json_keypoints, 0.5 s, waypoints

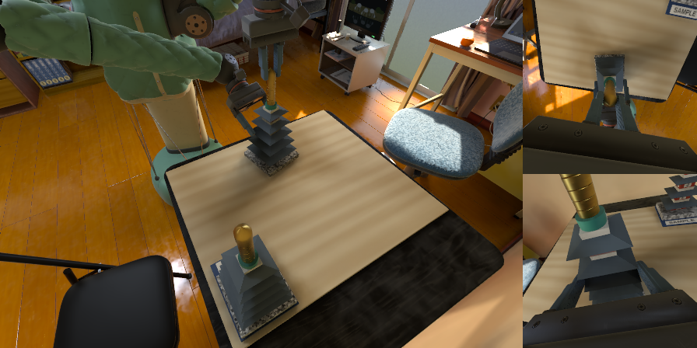R 570 410 868, 73 44 -53, 51 -86 0, 92. L 597 426 1040, 0 0 -100, 24 -97 0, 23. Camera 1132 310 1319, -63 9 -77, 19 98 -4
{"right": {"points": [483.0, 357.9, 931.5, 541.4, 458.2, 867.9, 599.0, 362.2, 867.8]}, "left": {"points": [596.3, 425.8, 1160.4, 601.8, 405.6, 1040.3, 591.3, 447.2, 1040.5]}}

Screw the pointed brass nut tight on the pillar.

{"right": {"points": [483.2, 357.8, 931.3, 542.6, 456.4, 867.5, 598.1, 363.8, 867.6]}, "left": {"points": [596.2, 426.8, 1159.6, 583.4, 414.6, 1039.5, 609.8, 438.9, 1039.6]}}
